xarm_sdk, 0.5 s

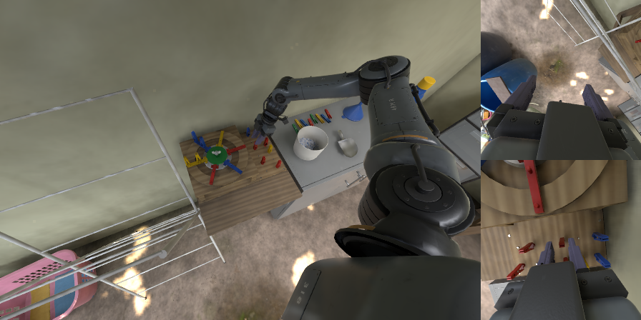R 429 -515 93, 18 29 -94, 85 -53 0, 30. L 320 250 554, 0 0 -100, 0 -100 0, 94. Base. Head -55 62. Camera 197 -53 832, 27 -39 -88, -82 -58 0
right.set_servo_cartesian([429.4, -515.0, 93.0, 179.8, -20.1, 58.3])
right.set_gripper_position(273)
left.set_servo_cartesian([319.9, 249.9, 554.4, -180.0, 0.0, 0.0])
left.set_gripper_position(850)
base.move(0.0, 0.0, 0.0)
head.move(-54.7, 61.7)

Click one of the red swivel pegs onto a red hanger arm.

right.set_servo_cartesian([429.8, -514.6, 74.7, 179.7, -20.1, 57.2])
left.set_servo_cartesian([319.8, 249.9, 554.3, -180.0, 0.0, 0.0])
base.move(0.1, 0.0, 0.0)
